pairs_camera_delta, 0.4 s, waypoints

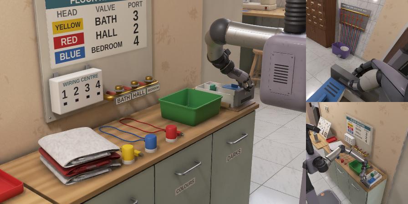R 396 -63 1825, 31 67 68, 78 22 -58, 14, tips 13 25 106, 17 52 106, 3 53 105, -9 34 55. Base. Camera 619, -1 -95 -32

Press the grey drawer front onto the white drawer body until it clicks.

position x=+1 y=+16 z=+6 rotation rx=-0.5 ry=+0.6 rz=+0.2 grip=-14 thumb thumb_x=+1 thumb_y=+16 thumb_z=-5 index index_x=+0 index_y=-10 index_z=-3 middle middle_x=+0 middle_y=-6 middle_z=-2 | base forward=+0 left=+0 turn_left=+0.0
